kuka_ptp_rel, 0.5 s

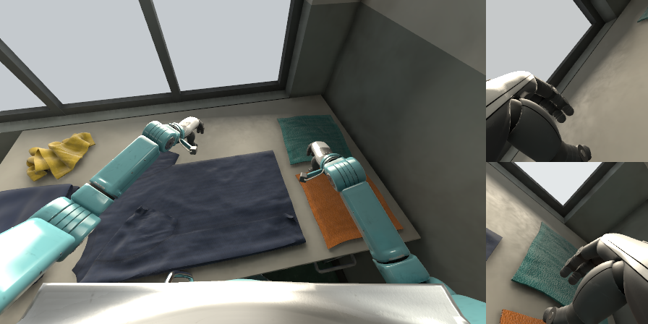R joints 10 20 -16 108 -4 -59 31, 516 -241 839, 26 -2 -97, 96 -9 26, 45, tips 15 17 124, 21 77 126, 4 77 125. L joints 40 25 -41 77 22 -41 21, 629 177 838, 26 -7 -96, -93 25 -26, 45, tips 15 -17 124, 21 -77 125, 4 -77 125. Torso joints 338. Base. Head 0 55. Camera 130 0 1383, 57 0 -82, 0 -100 0

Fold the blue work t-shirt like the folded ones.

R: PTP_REL {A1 4.58, A2 -1.60, A3 -2.76, A4 -4.30, A5 2.48, A6 -1.81, A7 -2.45}
L: PTP_REL {A1 -0.41, A2 2.00, A3 1.94, A4 -0.48, A5 0.51, A6 -2.88, A7 1.47}
L: GRIP(45.6)
SET_base({forward 0.3, left 0.0, turn_left -0.01})
